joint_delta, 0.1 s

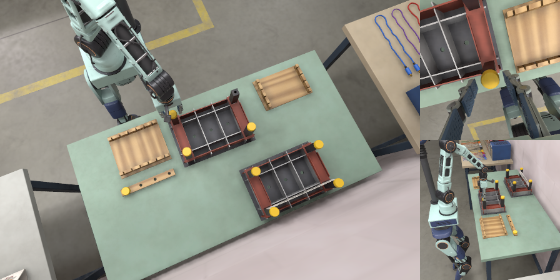R joints -40 11 -13 128 4 41 24, 347 163 1012, 0 0 -100, -2 -100 0, 54. Torso joints 409. Base. Camera 723 160 2031, -20 10 -98, 38 92 2

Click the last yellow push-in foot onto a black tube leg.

R508476494479491545495501 B500500500
